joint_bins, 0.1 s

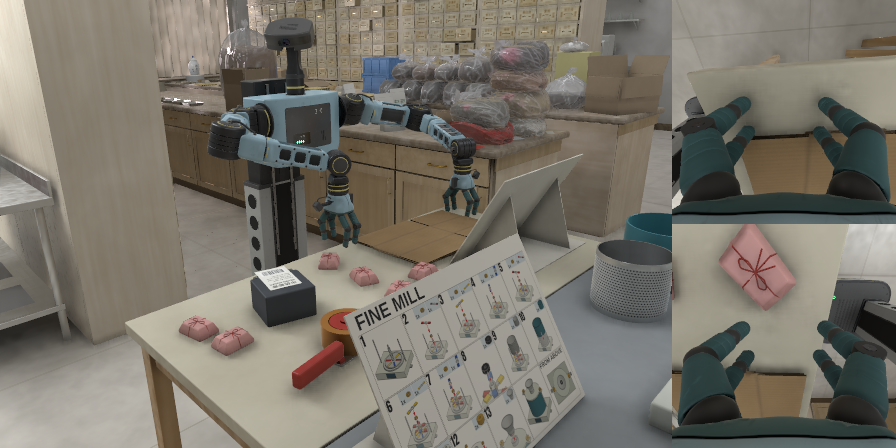R joints 92 47 -107 108 -93 76 60, 445 -174 856, 0 0 -100, -100 -3 1, 70, tips 19 -43 131, 19 43 131, -19 43 131, -19 -43 131. L joints 65 68 -79 92 -100 77 20, 473 384 816, 1 0 -100, 100 -7 1, 69, tips 19 43 131, 19 -42 131, -19 -43 131, -19 43 131. Torso joints 667. Base. Camera 1522 -1144 1396, -71 63 -33, 67 74 -3

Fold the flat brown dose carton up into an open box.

128 128 128 128 128 128 128 158 128 128 128 128 128 128 128 128 128 128 128 128 128 126 128 132 126 129 134 160 128 128 128 128 128 128 128 128 128 128 128 128 128 128 128 128
